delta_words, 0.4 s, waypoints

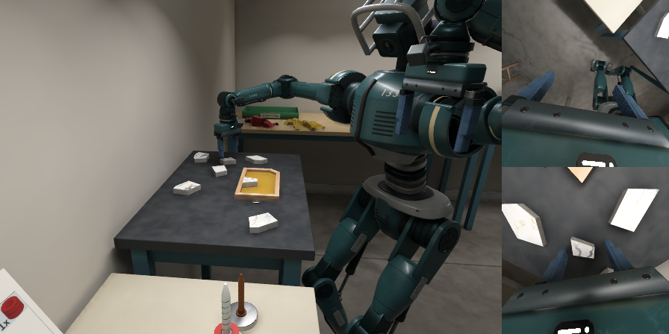R -87 387 1250, 1 100 -1, -66 0 -75, 70. L 312 135 545, 0 100 0, -37 0 93, 110. Base. Camera 444, 0 34 94, 100 -1 0

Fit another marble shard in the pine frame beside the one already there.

R left 3 down 4 away 8 cw 9 L right 0 tipaway 0 B500500499
